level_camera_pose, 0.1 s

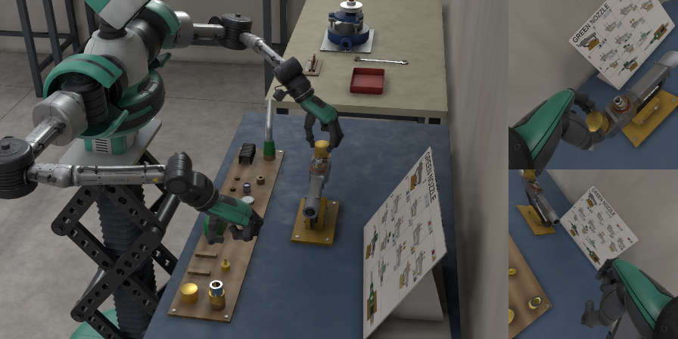R -69 924 1201, 0 100 0, 97 0 23, 27, tips 16 17 107, 16 76 107, 6 44 74, -10 40 66, -21 39 60. L 153 984 1702, 0 100 -3, -90 2 43, 33, tips 16 -23 124, 24 -71 125, 6 -72 125, -10 -40 64, -21 -39 57. Base. Camera 1969, -2 53 85, 100 3 0
R483731550500600500597500523027t500500500i500500500m500500500r500500500l500500500 L538746675500600497410502543033t500500500i500500500m500500500r500500500l500500500 B500500500

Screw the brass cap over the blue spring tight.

R483731550500600499597500523027t499500500 L539746676499600496436502577018t501471491i498517495m500517494r500500497l501500497
